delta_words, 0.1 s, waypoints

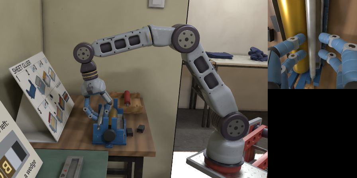R -111 386 998, 26 96 0, -96 26 -4, 23, tips 18 -19 146, 18 20 146, -18 20 146, -18 -21 146. Base. Camera 454, 1 27 96, 100 -5 0

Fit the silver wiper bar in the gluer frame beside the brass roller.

R left 3 up 10 tipaway 0 open 18t500485502i500507500m500507500r500489501 B500500500
